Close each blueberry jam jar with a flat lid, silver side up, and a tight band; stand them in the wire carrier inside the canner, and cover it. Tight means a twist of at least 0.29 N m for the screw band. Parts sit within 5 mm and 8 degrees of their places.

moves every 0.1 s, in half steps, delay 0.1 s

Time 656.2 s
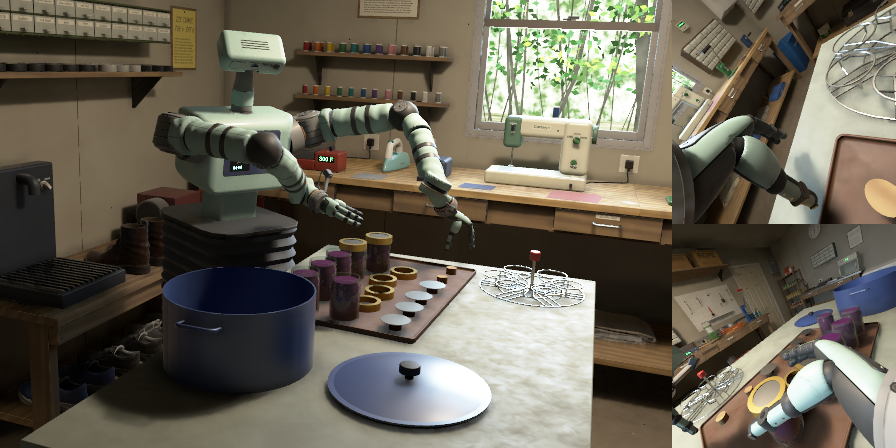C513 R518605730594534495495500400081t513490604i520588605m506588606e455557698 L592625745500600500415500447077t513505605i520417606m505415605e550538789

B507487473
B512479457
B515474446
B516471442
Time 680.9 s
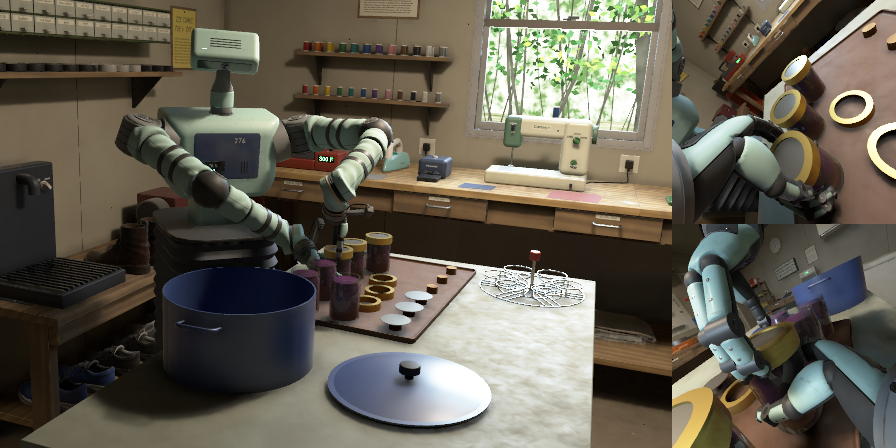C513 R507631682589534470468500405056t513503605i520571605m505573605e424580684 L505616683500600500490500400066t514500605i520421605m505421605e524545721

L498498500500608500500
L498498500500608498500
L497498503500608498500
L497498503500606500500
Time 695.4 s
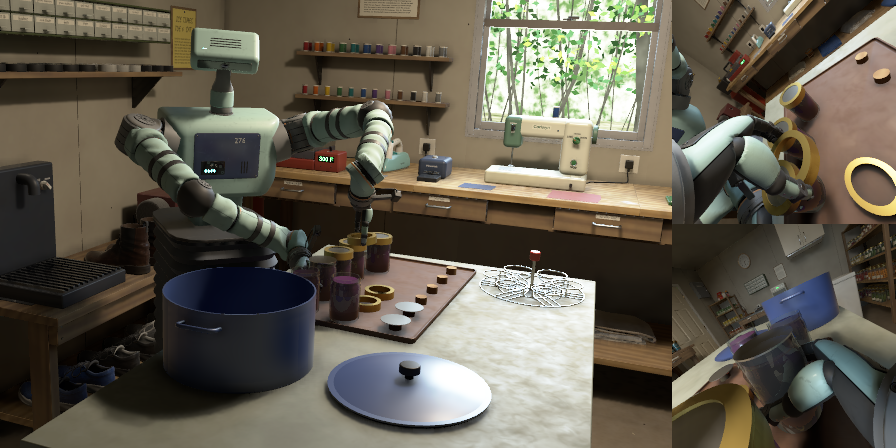C513 R497631659578534448445500416057t513502606i520571605m505573605e416585679 L517606680500600500513500401066t513499605i520420606m505420606e524537723

L441502454498430500500t501476499
Rt500520500 L441502454498430500500t501475498i499513501
L443502457498432500500t501473498m500512499
L451502462498440500500
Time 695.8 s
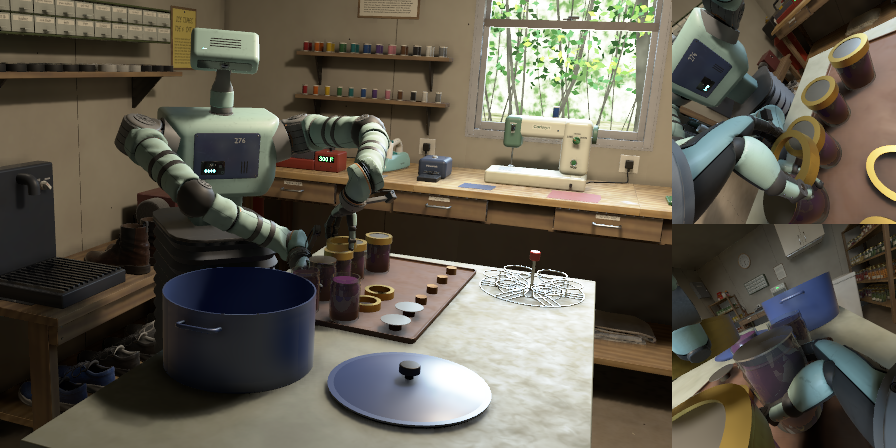C513 R497631659578534448445500416057t513502606i520571605m505573605e416585679 L505607669500600501562501421066t513498605i520420606m505420605e520546718

L461502470498452500500
L473500481498468500500
L483498489498482500500
L491498496500492500500
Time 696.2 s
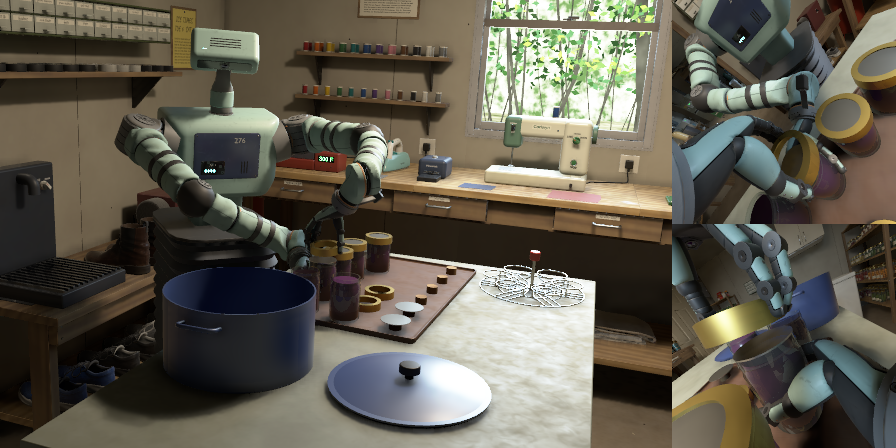C513 R497631659578534448445500416057t512502605i520571605m505573605e416585679 L496608661500600501586500448066t513498605i520420606m505420605e520550717

hold
L497498503498500500500
hold
L498496502
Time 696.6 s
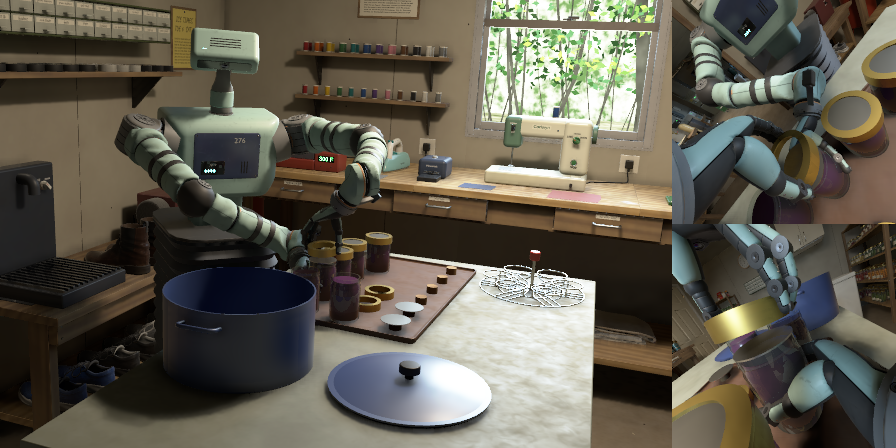C513 R497631659578534448445500416057t512502605i520571605m505573605e416585679 L496608661500600500587500452066t513498605i520420606m505420605e520551717

hold
hold
L498510500
L498522500
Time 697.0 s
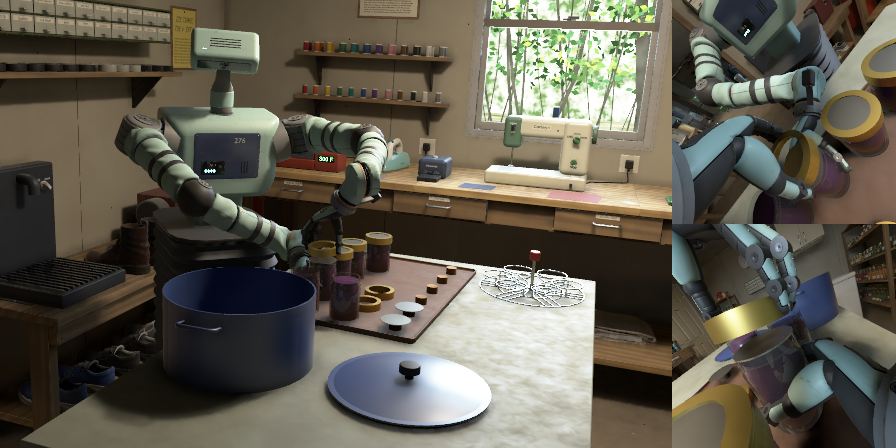C513 R497631659578534448445500416057t512502605i520571605m505573605e416585679 L496608660500600500587500452066t513498605i520420606m505420605e520551717

L497522503
L497516503
L498510502
L498508502500504500500
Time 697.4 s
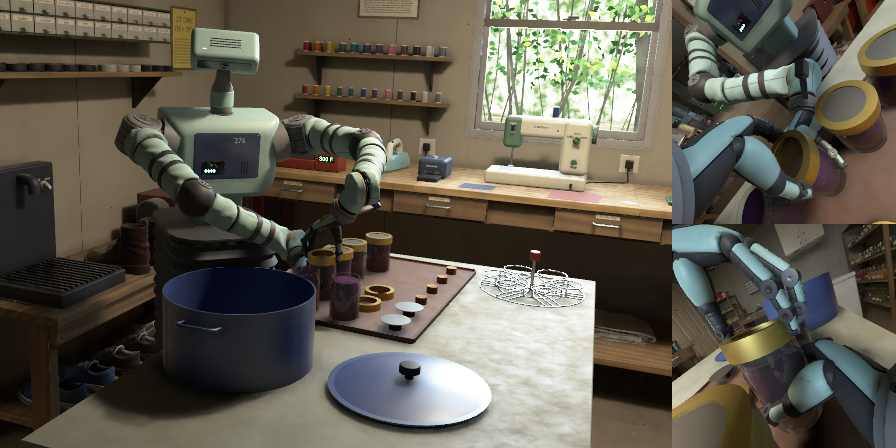C513 R497631659578534448445500416057t512502605i520571605m505573605e416585679 L496614660500600500587500451066t513498605i520420606m505420605e519554717

L497504503500526500500
L496502501500554498500
L496500501500580498500i499515501
L494498501500600498500
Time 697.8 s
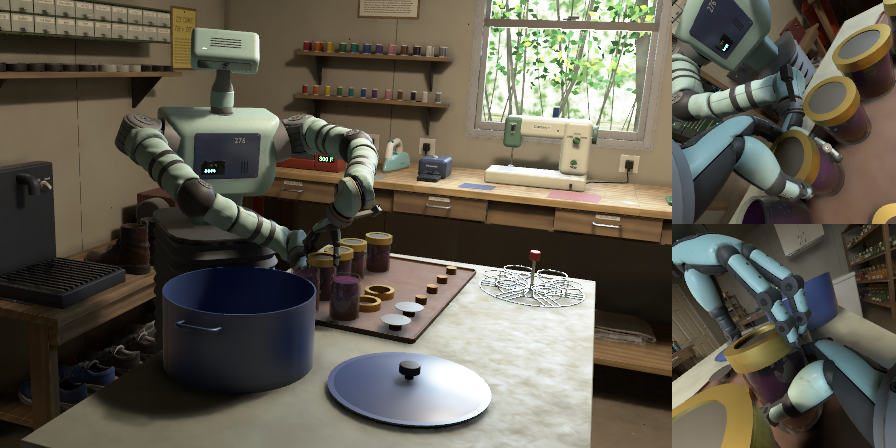C513 R498631659578534448445500416057t512502605i520571605m505573605e416585679 L496615660499600500570501428066t513498605i520419605m505420605e513554713

L494498501500606498500
L495498503500608498500
L495498505500608498500
L497498505500608498500
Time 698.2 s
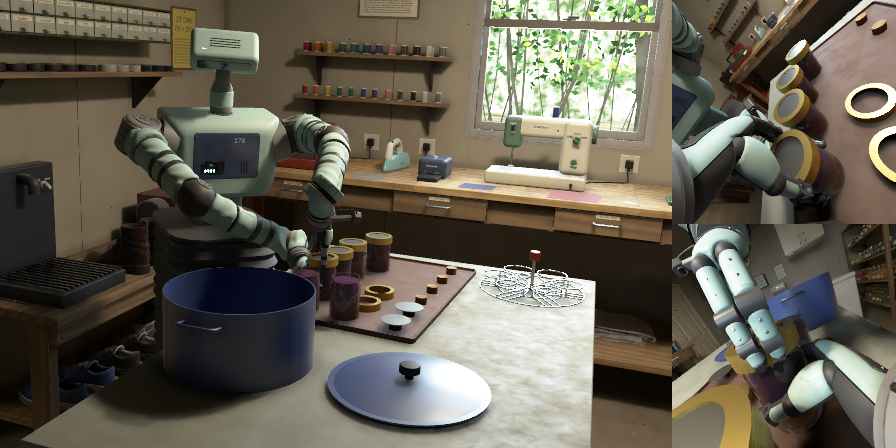C513 R497631659578534448445500416057t512502605i520571605m505573605e416585679 L495615660499600500496500400066t513498605i520419606m505420605e497551706

L497498505500608498500
L499498506498606498500
L499498506498606500500
L499498504500606500500e533460521
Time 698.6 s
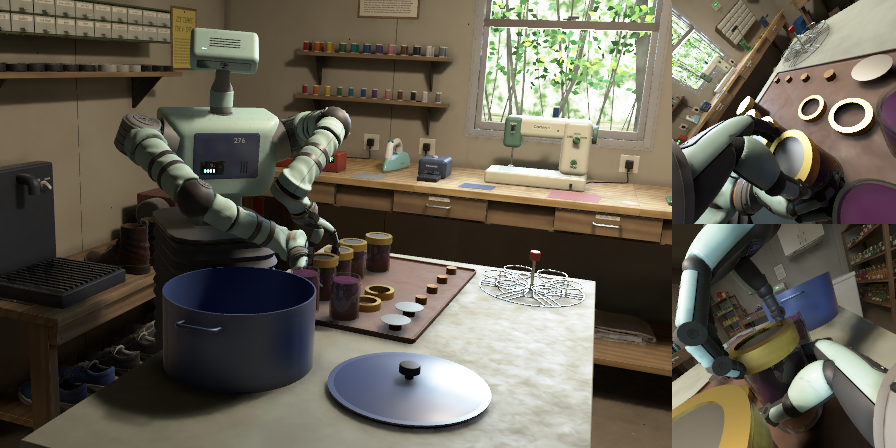C513 R497631659578534448445500416057t512502605i520571605m505573605e416585679 L495615661500600500423500436066t513498605i520420606m505420605e498540707

L501498504500606500500
L501498504500604500500
L501498504500604500500
L502498502498606500500
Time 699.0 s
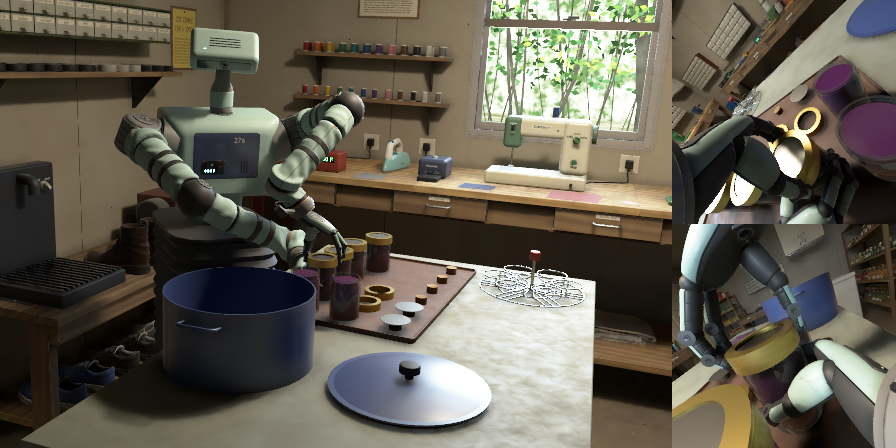C513 R497631659578534448445500416057t512502605i520571605m505573605e416585679 L495615661501600500401501513066t513498605i520420606m505420605e506530713

L502498502498606502500
L502498502500604502500
L502498502500604500500
L502498502500602502500t500480499i499511501m501509500
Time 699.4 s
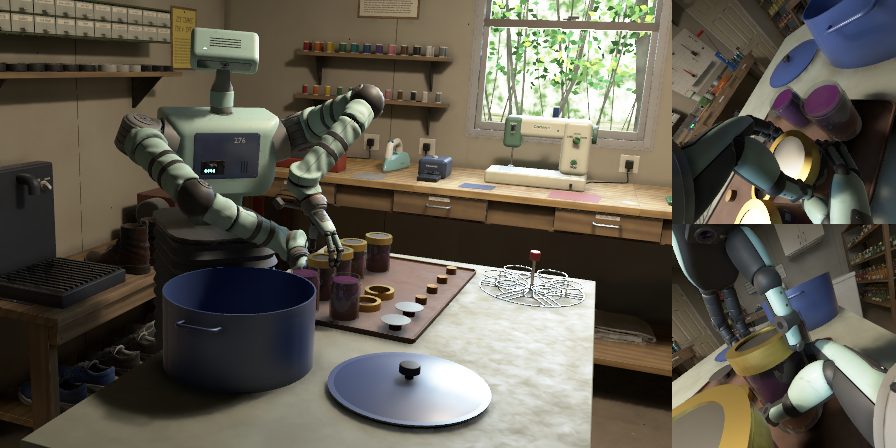C513 R497631659578534448445500416057t512502605i520571605m505573605e416585679 L495615661501600500442500582066t513498605i520420606m505420605e519525723

L502498500500588502500t500493500i500504500m500503500
L502498500498566502500t500501500i500499500m500499500
L502496500498536502500t500501500i500499500m500499500
Lt500502500i500498500m500498500
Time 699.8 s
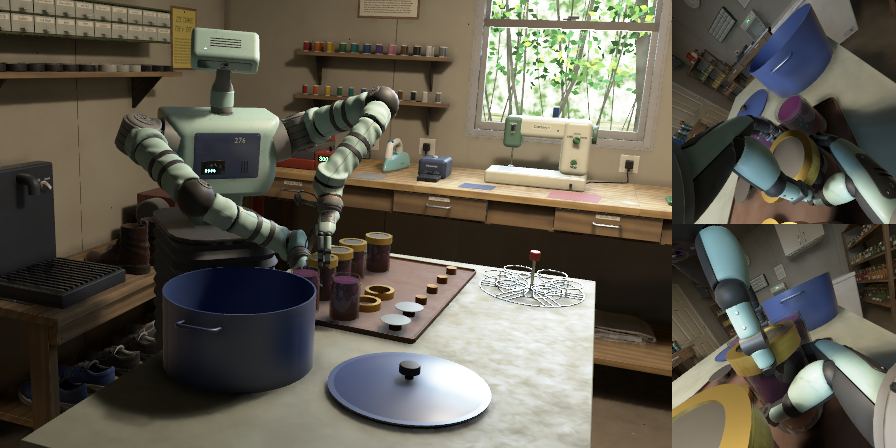C513 R497631659578534448445500416057t512502605i520571605m505573605e416585679 L495616662500600499499501600069t513500605i520418605m504419605e529526733

Rt500519501m500485498 Lt500502500i500498500m500498500
Lt500506500i500497500m500494500
Lt500508499i500496500m501493501
L498496500500496500500i500496499m501494500
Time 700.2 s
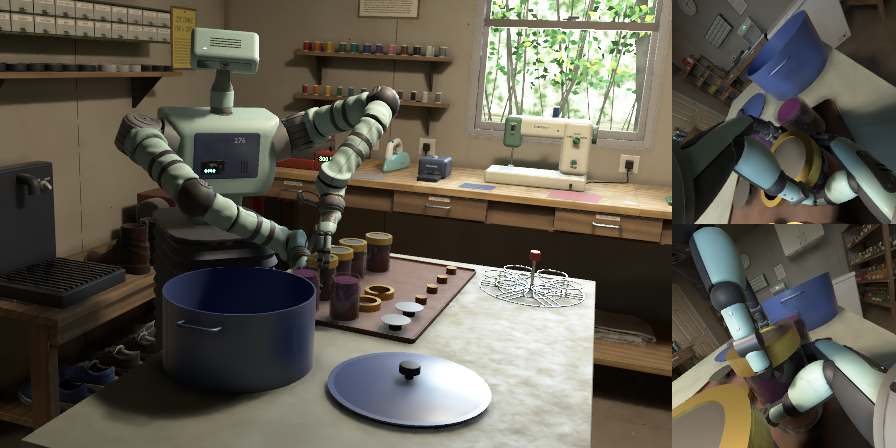C513 R497631659578534448445500416058t512501605i520571605m505573606e416585679 L496615661499600499501501600078t513505605i520415605m504415605e530526733

L498484500502472500500t500504499
L498472500502444500500
L496478501500420500500
L496492501500402498500
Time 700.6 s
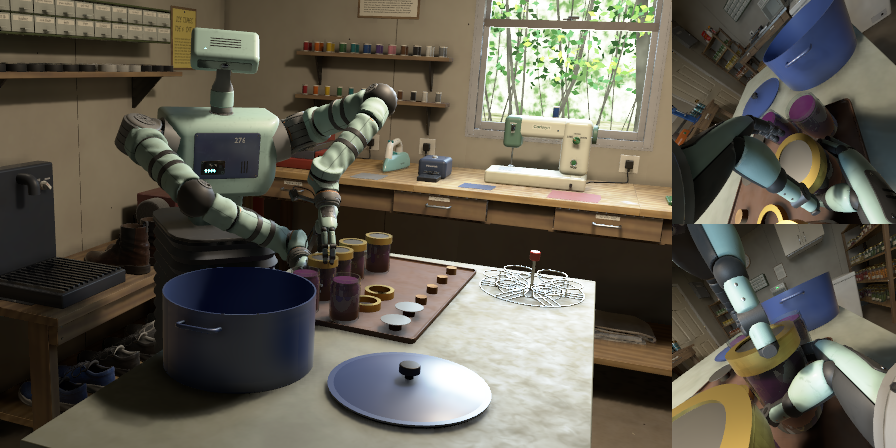C513 R497631659578534448445500416058t512501605i520571605m506573606e416585679 L496612661499600500471500596081t513510604i520412604m505410605e528525732

L496496501500394498500
L496498501502392498500
L496498501502392498500
L496496501500392498500
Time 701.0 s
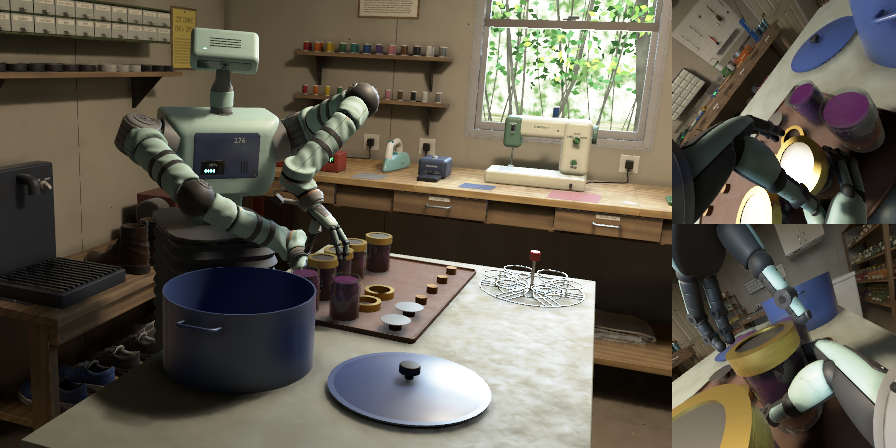C513 R497631659578534448445500416058t512501605i520571605m506573606e416585679 L496612661499600500411499545081t513510603i520412604m505410605e515524721

L497496503500394498500
L497498503502392500500
L496498501502392500500
L496498501502394498500
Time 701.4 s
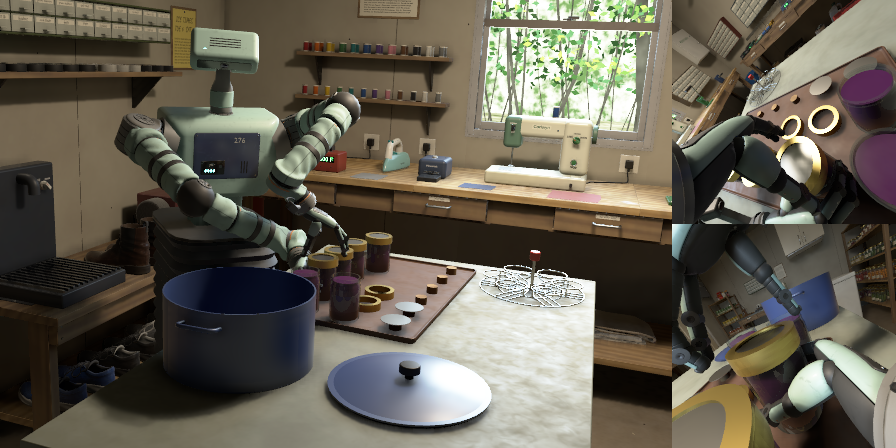C513 R497631659578534448445500416058t512501605i520570605m506573606e416585679 L496612661500600500407499464081t513510603i520412604m505410605e503530712

L497498503500396498500
L498498502500394500500
L498498502500394500500
L498498502500396500500
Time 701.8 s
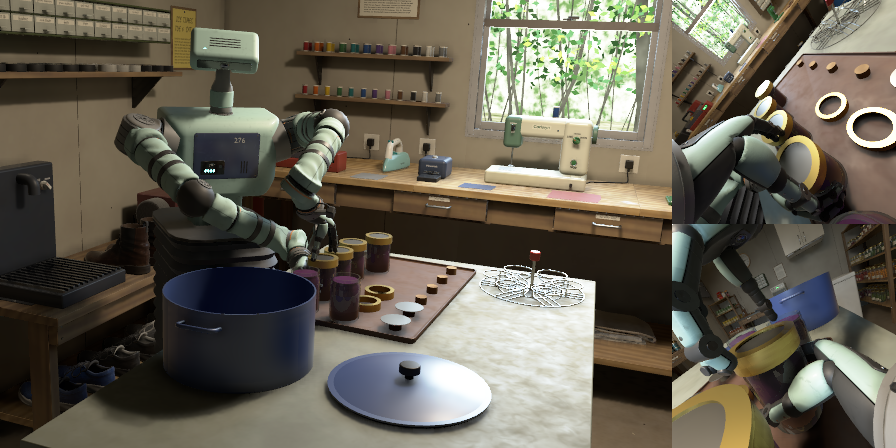C513 R497631659578535448445500416058t512501605i520570605m506573606e416585679 L495612661500600500464500407081t513510603i520412604m505410605e497541707

L498498502500396500500
L498498502500396500500
L501498504500396500500
Rt502520501m499486498 L499498506500398500500
